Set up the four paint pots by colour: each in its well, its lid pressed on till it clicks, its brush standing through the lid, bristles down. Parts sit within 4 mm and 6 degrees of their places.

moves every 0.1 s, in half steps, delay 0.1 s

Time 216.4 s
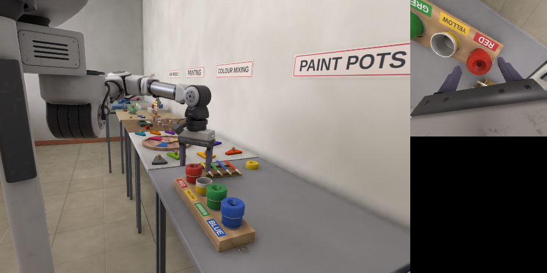C514 R494570421500600500410500543085e417507468

R563496559
R575504571
R583508576
R584510579
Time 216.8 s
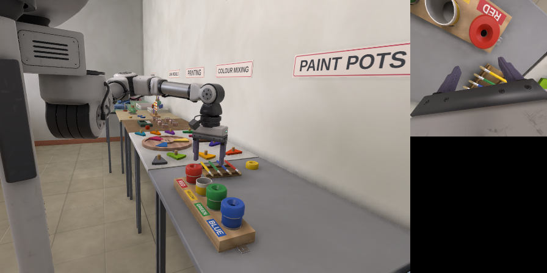C514 R508570434499600500410499543085e425508468

R584510579500500498500
R582510578
R582508578
R585508577
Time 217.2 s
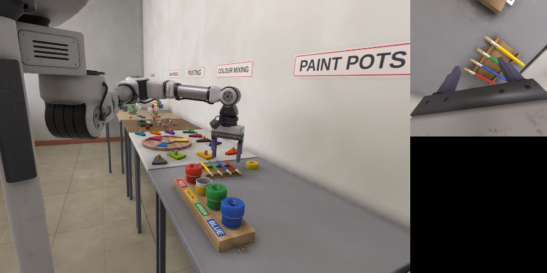C514 R522572448500600500410500543085e433511468

R585508577
R585510577
R584512579
R583512576
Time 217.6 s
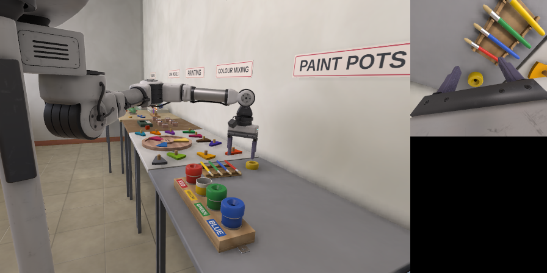C514 R541574465499600499410500543085e451514465

R572518567
R558524554
R537526534
R521524520
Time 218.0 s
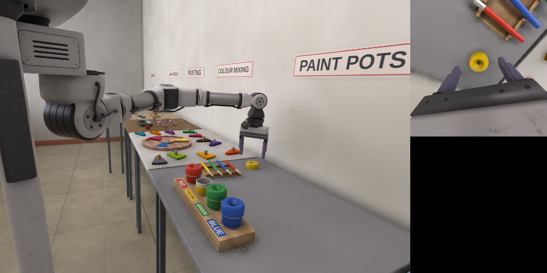C514 R552578476499600499410500543085e464518459

R507518507
hold
hold
hold
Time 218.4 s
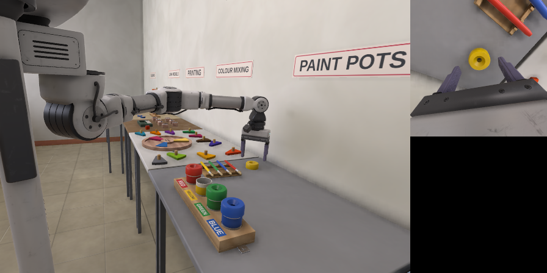C514 R553580477500600500410500543085e465519459

R500508500
R500518502
R498532502
R498540502
R500538502
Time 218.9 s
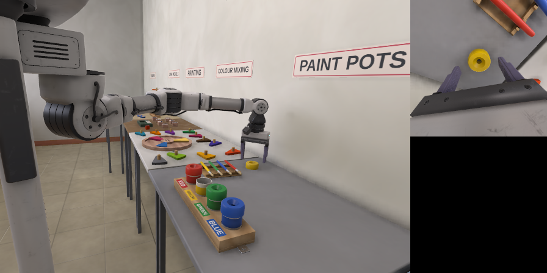C514 R553584477500600500410500543085e465522459

R500526502
R500512500
hold
hold
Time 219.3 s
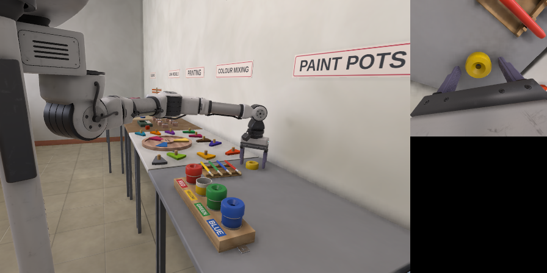C514 R553589478500600500410500543085e465524459

R500500500500500500464
hold
hold
hold
hold
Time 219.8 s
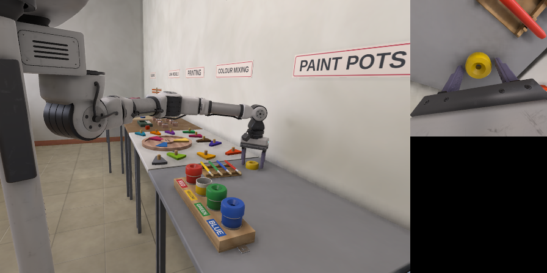C514 R553589478500600500410500543056e465524459

hold
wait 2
R500486500500500500494
R498470498498500500500
R490452484498500502500
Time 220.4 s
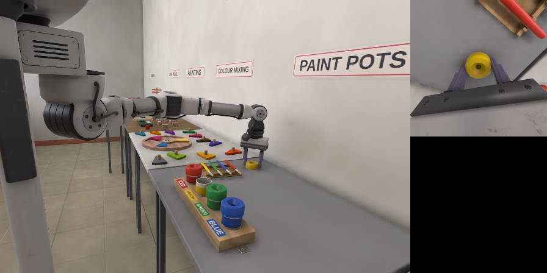C514 R553588477500600500410500543054e465522459

R477444468495500503500
R457450440495500503500
R441466417493500503500
R431478403493500503500
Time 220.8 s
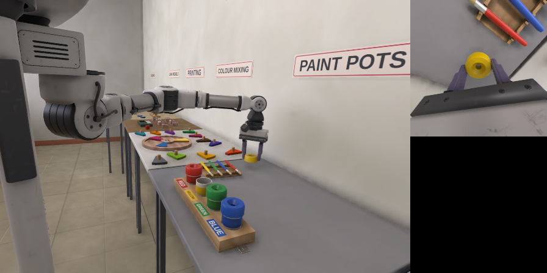C514 R547578469499600498410500543054e456517463

R431482400491500505500
R429482399491500505500
R429482399491500505500
R429482401493500505500
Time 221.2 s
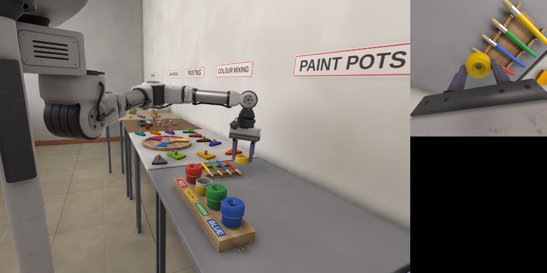C514 R533574449497600493410500543054e445514466

R429482401493502505500
R431482402491500503500
R431482400491500503500
R431482400491500505500
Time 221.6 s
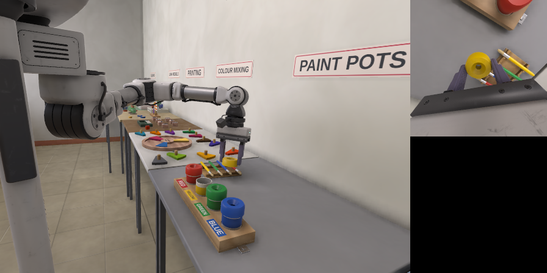C514 R520570430495599489410500543054e437512468

R431484402493500505500
R438486411493500503500
R448492424493500503500
R462500445
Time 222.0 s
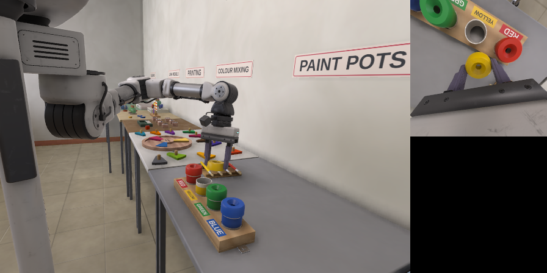C514 R507567411493599485410500543054e434510468

R477508466
R490508484498500502500
hold
hold
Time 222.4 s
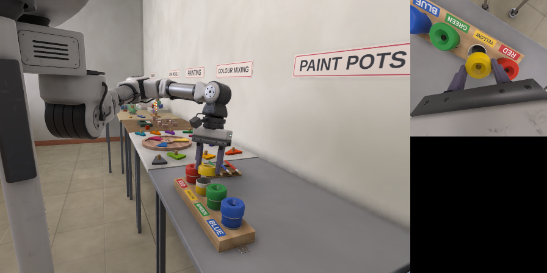C514 R502568405492598483410500543054e434510468

R500500500
hold
R499502496
R495508491
R492514487
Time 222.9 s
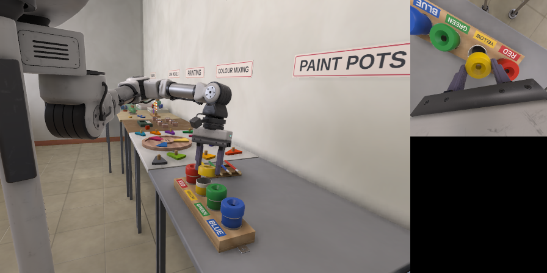C514 R502568405491598483410500543054e435511468

R492514485
R494510485
R496506489
R495504491
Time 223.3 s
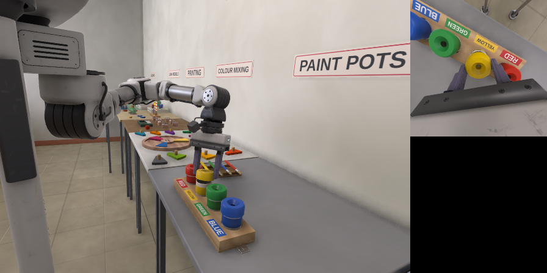C514 R501571402491598483410500543054e436512468

R495504493
R497504493502500498500
R499504496505500497500
R498504498507500495500
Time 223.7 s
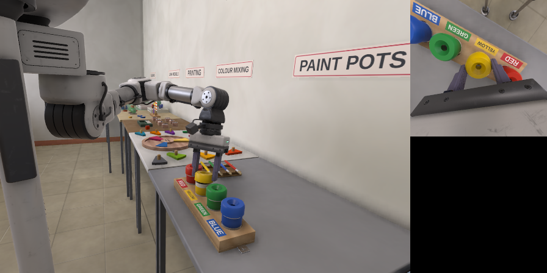C514 R500572400492598484410500543054e436511468

R500506500511500494500
R500506500513500492500
R502504502515500492500
R501502504515500494500
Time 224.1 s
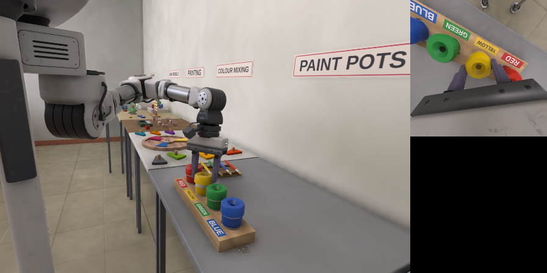C514 R500573400497600492410501543054e437508467

R501502504513500494500
R502502502509500495500
hold
R500500500
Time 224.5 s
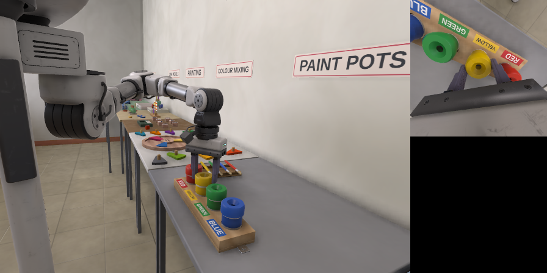C514 R500573401500600500410500543054e439505466

hold
hold
R500506500
R500512500502500500500
R500516500
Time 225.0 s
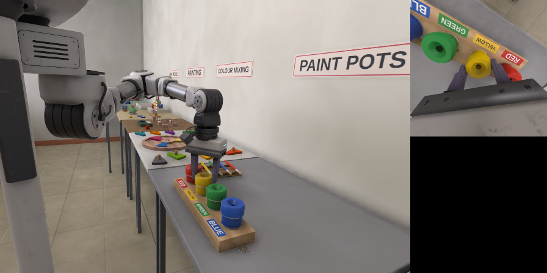C514 R500573401500600500410500543054e439505466

R500522500
R500526500
R500530500
hold
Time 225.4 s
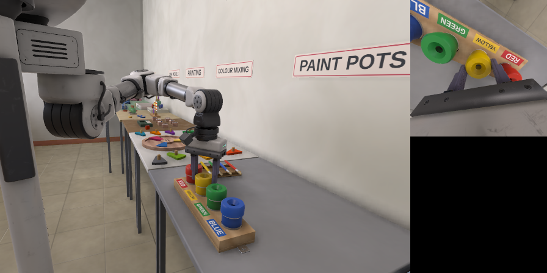C514 R500574401500600501410500543054e439505466

hold
R500524500
R500516500
R500506500
R500496500
R500488500
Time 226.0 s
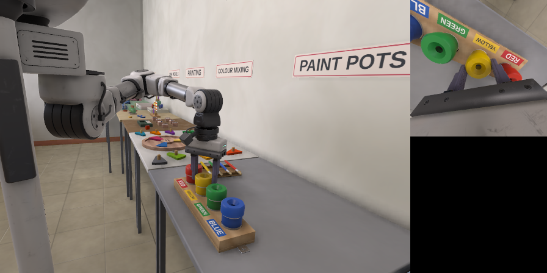C514 R500574401500600501410500543054e439505466

R500482500
R500486500
hold
R500500500
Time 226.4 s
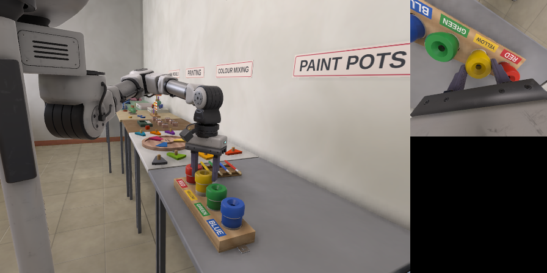C514 R500571401500600500410500543054e439504466

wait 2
R500506500500500500490
R500512500
R500514500
R500512502
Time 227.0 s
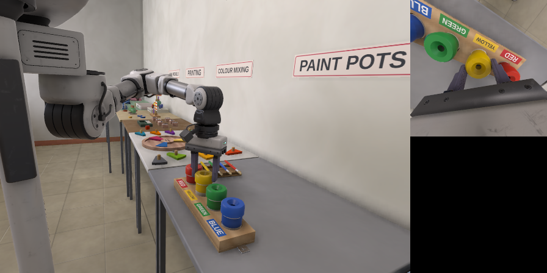C514 R500573401500600500410500543054e439505466

R500508502
R500504500500500500529
hold
hold
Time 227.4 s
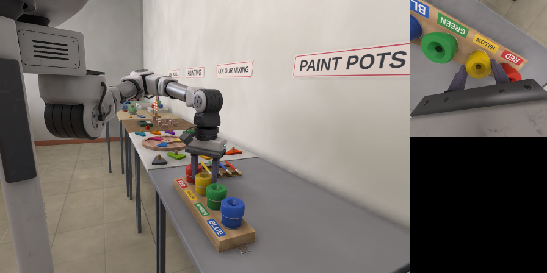C514 R500574401500600501410500543052e439505466

hold
hold
hold
hold
